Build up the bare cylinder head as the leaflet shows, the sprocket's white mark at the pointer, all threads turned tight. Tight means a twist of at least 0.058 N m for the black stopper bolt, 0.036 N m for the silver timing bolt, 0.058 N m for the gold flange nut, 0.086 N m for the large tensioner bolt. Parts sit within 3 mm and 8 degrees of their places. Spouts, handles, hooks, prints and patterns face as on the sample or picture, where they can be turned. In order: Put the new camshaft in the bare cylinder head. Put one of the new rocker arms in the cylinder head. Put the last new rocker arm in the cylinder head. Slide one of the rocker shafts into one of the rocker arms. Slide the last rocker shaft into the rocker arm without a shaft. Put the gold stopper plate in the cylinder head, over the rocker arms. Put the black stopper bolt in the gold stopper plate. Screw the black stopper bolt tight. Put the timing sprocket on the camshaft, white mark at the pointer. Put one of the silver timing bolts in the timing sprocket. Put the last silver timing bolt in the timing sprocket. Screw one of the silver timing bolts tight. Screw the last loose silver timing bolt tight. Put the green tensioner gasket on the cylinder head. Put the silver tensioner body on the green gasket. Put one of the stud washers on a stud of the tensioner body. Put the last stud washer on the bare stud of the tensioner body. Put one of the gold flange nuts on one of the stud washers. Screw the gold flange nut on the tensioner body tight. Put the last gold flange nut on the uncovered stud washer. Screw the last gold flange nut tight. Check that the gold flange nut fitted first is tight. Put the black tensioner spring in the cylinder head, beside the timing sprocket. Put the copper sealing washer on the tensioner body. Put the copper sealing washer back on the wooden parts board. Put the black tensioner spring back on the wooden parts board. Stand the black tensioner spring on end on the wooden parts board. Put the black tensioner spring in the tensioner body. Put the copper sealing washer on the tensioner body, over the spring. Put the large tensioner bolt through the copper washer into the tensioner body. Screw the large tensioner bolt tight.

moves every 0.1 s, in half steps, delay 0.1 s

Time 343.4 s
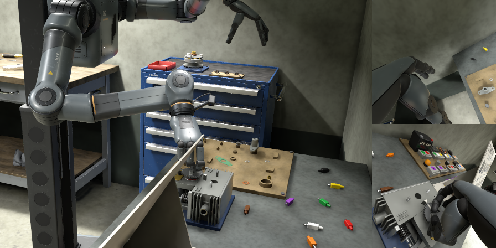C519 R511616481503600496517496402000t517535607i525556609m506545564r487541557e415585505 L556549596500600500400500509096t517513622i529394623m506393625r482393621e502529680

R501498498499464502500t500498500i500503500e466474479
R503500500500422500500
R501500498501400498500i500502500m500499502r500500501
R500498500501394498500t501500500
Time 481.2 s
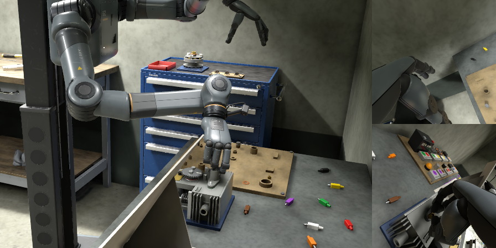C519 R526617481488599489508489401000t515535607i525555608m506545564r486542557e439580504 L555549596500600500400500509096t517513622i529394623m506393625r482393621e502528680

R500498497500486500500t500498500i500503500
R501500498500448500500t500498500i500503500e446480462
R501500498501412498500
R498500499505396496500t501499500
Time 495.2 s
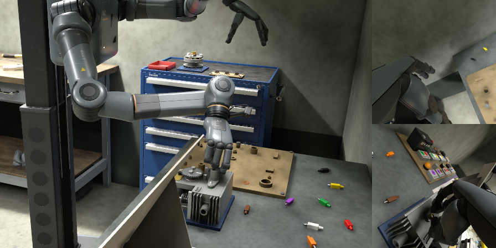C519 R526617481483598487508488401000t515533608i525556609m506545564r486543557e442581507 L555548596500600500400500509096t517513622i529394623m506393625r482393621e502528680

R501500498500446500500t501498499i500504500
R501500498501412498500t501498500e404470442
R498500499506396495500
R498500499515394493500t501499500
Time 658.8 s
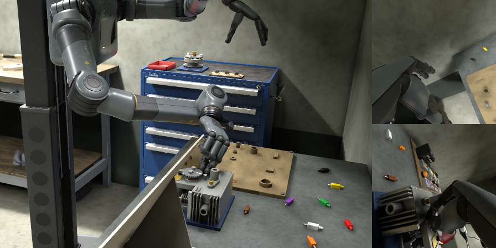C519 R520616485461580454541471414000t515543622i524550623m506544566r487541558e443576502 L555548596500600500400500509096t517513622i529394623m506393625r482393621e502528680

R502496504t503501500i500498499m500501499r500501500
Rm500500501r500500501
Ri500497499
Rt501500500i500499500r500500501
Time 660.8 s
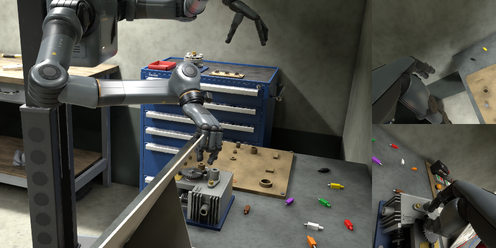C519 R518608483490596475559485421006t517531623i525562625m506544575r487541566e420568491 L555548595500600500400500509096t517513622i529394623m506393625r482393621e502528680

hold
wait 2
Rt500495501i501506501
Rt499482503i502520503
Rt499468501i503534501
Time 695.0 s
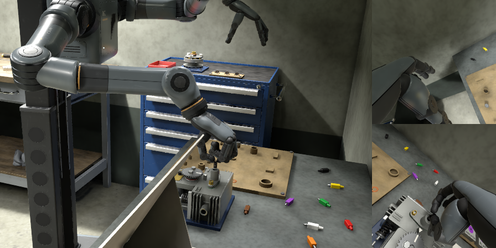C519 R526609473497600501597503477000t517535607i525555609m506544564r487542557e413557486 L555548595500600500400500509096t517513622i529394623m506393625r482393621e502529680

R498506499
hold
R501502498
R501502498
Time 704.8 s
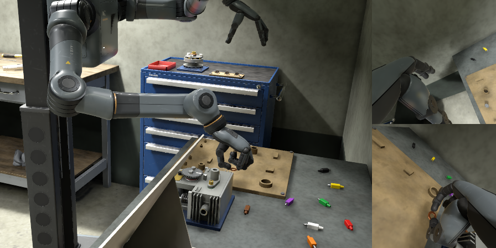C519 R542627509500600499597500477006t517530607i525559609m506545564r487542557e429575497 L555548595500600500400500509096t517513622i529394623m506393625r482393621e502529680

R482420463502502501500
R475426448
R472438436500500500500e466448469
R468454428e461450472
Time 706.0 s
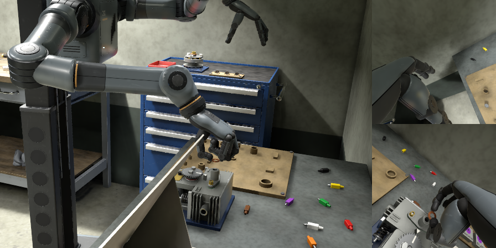C519 R525608473500600500597500476006t517530607i525559609m506545564r487542557e412555486 L555548595500600500400500509096t517513622i529394623m506393625r482393621e502528680

hold
hold
hold
R500504500
R500510500
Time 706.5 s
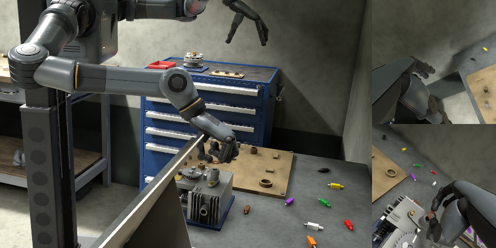C519 R525608473500600500597500476006t517530607i525559609m506545564r487542557e412556486 L555548596500600500400500509096t517513622i529394623m506393625r482393621e502528680

R500518500
R499522502501500498500
R499516502
R498508499
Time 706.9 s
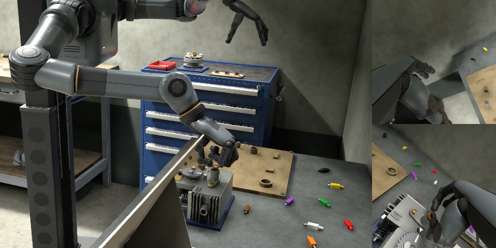C519 R526611473500600500597500476006t517530607i525559609m506545564r487542557e412557487 L555548596500600500400500509096t517513622i529394623m506393625r482393621e502528680

hold
R500502500
hold
hold
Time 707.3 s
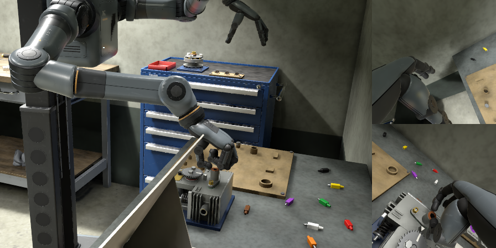C519 R525613473501600500597499476006t517530607i525559609m506545564r487542557e412558487 L555548595500600500400500509096t517513622i529394623m506393625r482393621e502528680

Rt501506498i499494497m500500499r500501500
Rt501502499i500498499m500500499r500501500
Rt500499500i500501500m500500501r500499500
Rt500498500i500502500m500500501r500499500
Rt500497500i500503500
Rt500496500i501506500m500499504r500499504
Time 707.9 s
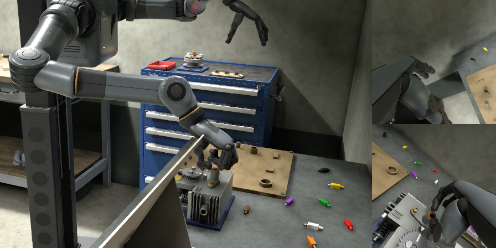C519 R525613473501600500597499476007t517529607i525560609m506545564r487542557e412558487 L555548595500600500400500509096t517513622i529394623m506393625r482393621e502528680

Rt500499500m500499507r500499505
Rm500499507r500500506
R500498500m500500506r500499506
R500490500
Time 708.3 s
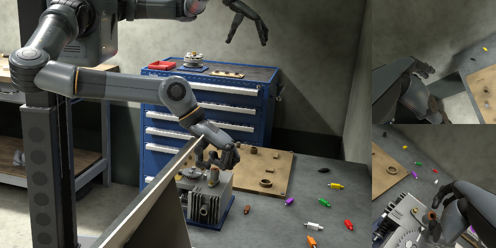C519 R525613473501600500597499476012t517526607i526566609m506543571r487541562e412558487 L555548595500600500400500509096t517513622i529394623m506393625r482393621e502528680

R500482500
R499476502r500500501
R499474502m500500501
R500480500
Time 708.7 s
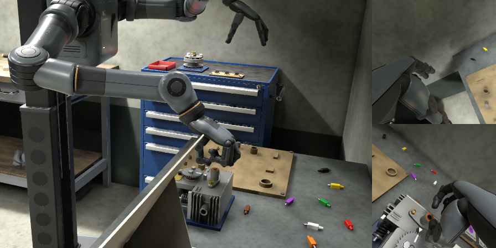C519 R525610473501600500597499476012t517527607i526566609m506543574r487540566e412557486 L555548595500600500400500509096t517513622i529394623m506393625r482393621e502528680

R500492500
hold
hold
hold
R501492506
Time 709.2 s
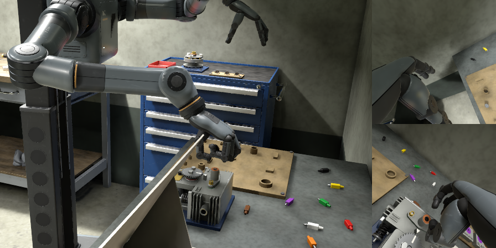C519 R525607473501600500597499476012t517527607i526566609m506543575r487540566e412556486 L555548595500600500400500509096t517513622i529394623m506393625r482393621e502528680

R504486515497498500500t500503500i500497499
R511478537497492500500t501502500i500498499
R516478560497486500500t501504499i500495498m500500498r500500499
R521484581497484500500t500499500i500499500m500501500r500500501
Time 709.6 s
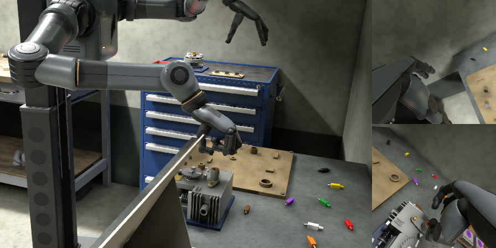C519 R527604478501600499598499480009t517528607i526564608m506543575r487540566e412555486 L555548595500600500400500509096t517513622i529394623m506393625r482393621e502528680

R525492593497482500500t500502499i500497499m500500499r500500499
R526498599497480500500t499500501i500501501m500500501r500500501
R527502597497480500500t500501500i500499500
R527504597497482500500t500500501i500502501
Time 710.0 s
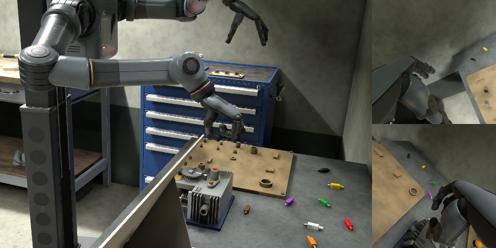C519 R532603498500600496600499494006t517530607i525562608m506544574r487540566e418557486 L555548596500600500400500509096t517513622i529394623m506393625r482393621e502528680

R526504599497482500500
R526504599497480500500
R527506597497480500500
R527508597497480500500
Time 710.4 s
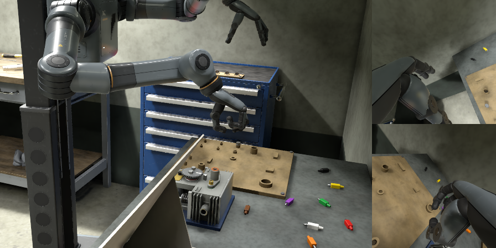C519 R538604518500600494600500508007t517530608i525563609m506544575r487540567e427562489 L555548595500600500400500509096t517513622i529394623m506393625r482393621e502528680

R526510599498480499500
R524512598498482499500
R525516596496482499500
R525518596496480499500
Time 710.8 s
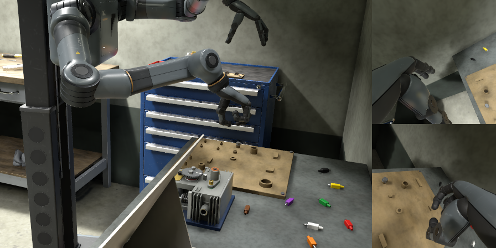C519 R544606539501600492598500521007t517530608i525563609m506544575r487540567e439568495 L555548595500600500400500509096t517513622i529394623m506393625r482393621e502528680

R525522596498480499500
R525528593498482499500e550518540
R524534591497482498500
R523546585497480498500
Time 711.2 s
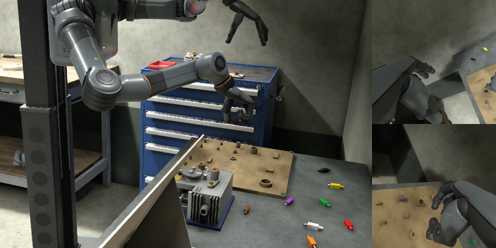C519 R550611560503599489594501535007t517530608i525563609m506544575r487540567e451572503 L555548596500600500400500509096t517513622i529394623m506393625r482393621e502528680

R520554575497480498500
R514562559498484499500
R509566543498486499500
R505550523500490497500
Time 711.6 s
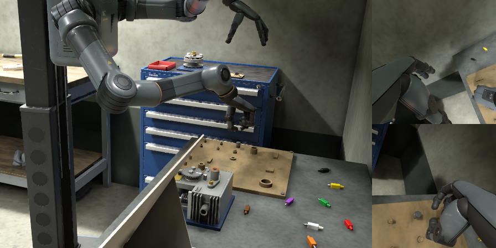C519 R554624575505599487588501547007t517530608i525563609m506544575r487540567e458577513 L555548596500600500400500509096t517513622i529394623m506393625r482393621e502528680

R503530510
R499516502
R498506499500500500500
hold
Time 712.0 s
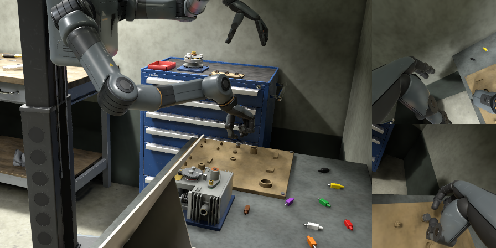C519 R554630577507599487586501550007t517530608i525563609m506544575r487540567e459579516 L555548595500600500400500509096t517513622i529394623m506393625r482393621e502529680

hold
R501502498
R500508497500498500500
R498516499
R498520499
R500516500
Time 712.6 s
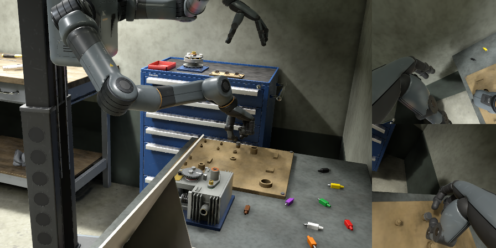C519 R554632577507599487586501551007t517530608i525563609m506544575r487540567e459579516 L555548595500600500400500509096t517513622i529394623m506393625r482393621e502529680

R500510500
hold
R499502502
Rt500503500i500497500
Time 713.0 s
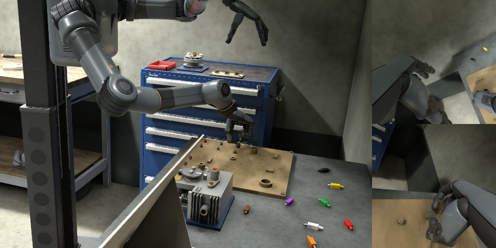C519 R554634576507599487586501551007t517530608i525563609m506544575r487540567e458580517 L555548596500600500400500509096t517513622i529394623m506393625r482393621e502529680

Rt500505500i500495500
hold
Ri500495500
Rt500497500i500497500
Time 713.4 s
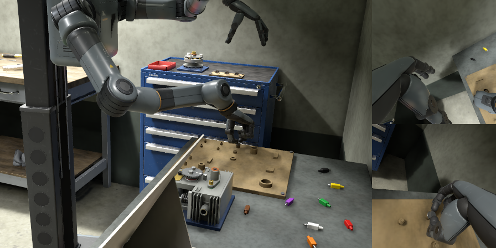C519 R554634577507599487586501551001t517534608i525559609m506544575r487540567e458580517 L555548596500600500400500509096t517513622i529394623m506393625r482393621e502529680

Rt500500499i500498499r500500499
Rt501502498i500498498m500500497r500500498
R498498499t501503498i500497498r500500497
R498492499t501505498i500495498m500500497r500500497
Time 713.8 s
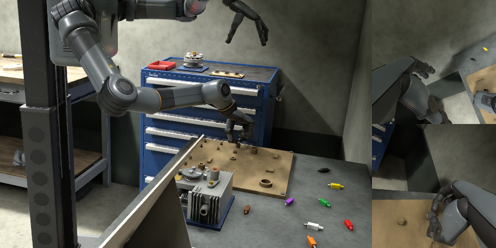C519 R554634577507599487586501551001t517533607i525558609m506544573r487540565e458580517 L555548596500600500400500509096t517513622i529394623m506393625r482393621e502529680

R500484500t500506498m500500497r500500497
R500476500i499494497m500500497r500500497
R500476500t501507498m500500497r500500497
R500480500m500500497r500500497
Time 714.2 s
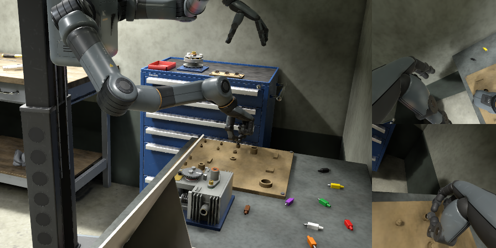C519 R554630577507599487586501551001t517533608i525557609m506544569r487540561e458579516 L555548596500600500400500509096t517513622i529394623m506393625r482393621e502529680

Rm500500497r500500497
R500496500
Rm500500497r500501498
hold
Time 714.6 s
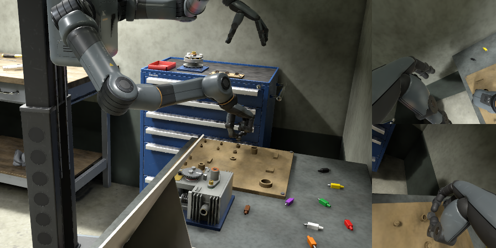C519 R554629577507599487586501551001t517533608i525557609m506544566r487540558e459579516 L555548595500600500400500509096t517513622i529394623m506393625r482393621e502529680

R500498500
R500490497m500501499r500502499
R499476492500498500500
R493454478502496501500
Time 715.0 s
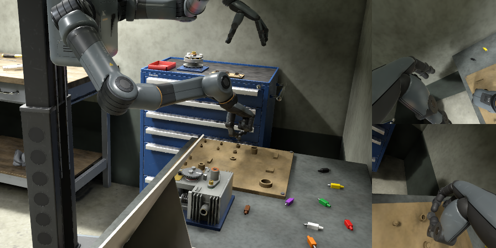C519 R554627576507599487586501551001t517533608i525557609m506544564r487542557e459578515 L555548596500600500400500509096t517513622i529394623m506393625r482393621e502529680

R489438463502496501500
R485434445502494501500
R481442430500494503500
R479452419502494504500e467454440
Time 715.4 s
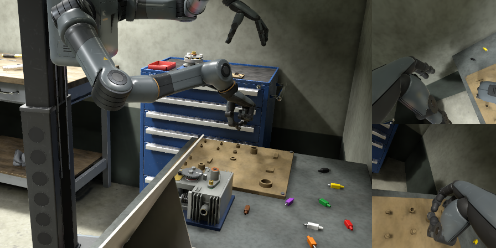C519 R552615567507599489584501555001t517533608i525557609m506545563r486543556e457573508 L555548596500600500400500509096t517513622i529394623m506393625r482393621e502529680

R476462412502494504500
R476470409503494502500
R476476409503494502500
R475478407500494503500
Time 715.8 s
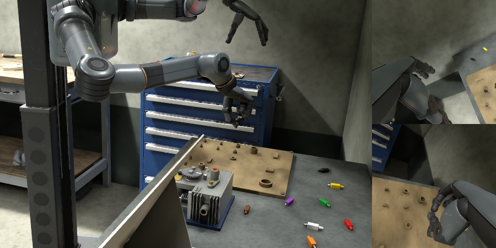C519 R547607548505599491581501558001t517533608i525557609m506545563r486543556e448564496 L555548595500600500400500509096t517513622i529394623m506393625r482393621e502529680

R475482404500494503500
R475486404500494503500
R475490404502494504500
R475490404502494504500
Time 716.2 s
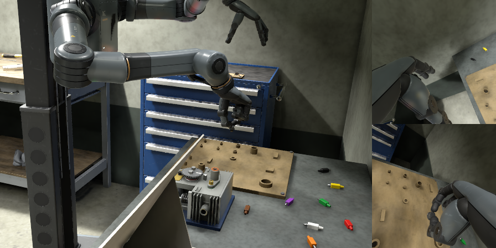C519 R541603528504600492578502562001t517533608i525557609m506545563r486543556e438554488 L555548595500600500400500509096t517513622i529394623m506393625r482393621e502529680

R475490404502494501500
R475494404502494501500
R475496404500494503500
R475496404502494504500
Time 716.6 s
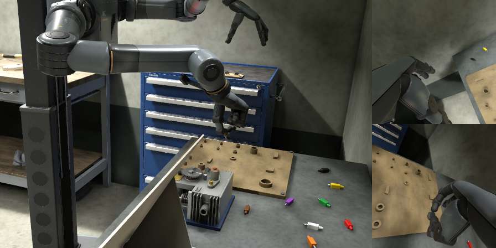C519 R535602507504600494575501566001t517533608i525557609m506545563r486543556e430547484 L555548595500600500400500509096t517513622i529394623m506393625r482393621e502529680

R475496404502494504500
R475500407500494503500
R475504407500494503500
R478510416500494503500
